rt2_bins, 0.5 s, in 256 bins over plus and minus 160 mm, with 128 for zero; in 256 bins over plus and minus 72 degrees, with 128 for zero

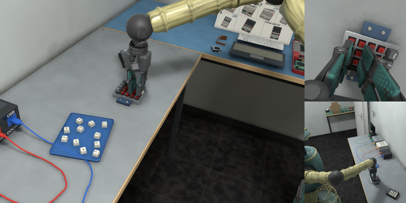R 782 -202 47, -2 -2 -100, 99 13 -2, 21. Camera 339 601 670, 34 -73 -60, -87 -48 10

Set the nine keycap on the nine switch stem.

0 138 166 156 128 128 114 208
